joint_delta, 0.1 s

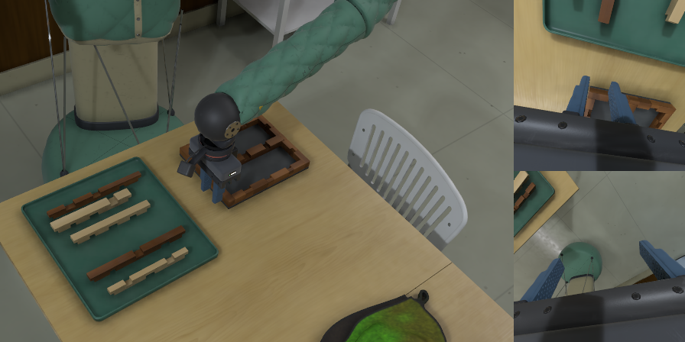R joints 123 70 -99 121 -69 103 -127, 590 -374 312, 0 0 -100, 0 -100 0, 110. L joints 110 37 -116 104 103 -74 -3, 770 133 79, -1 1 -100, -90 -43 0, 29. Torso joints 483. Camera 1646 -98 1120, -64 24 -73, 22 97 12

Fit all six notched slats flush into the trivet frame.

R501500500500501500500500 L478434515408515497472500
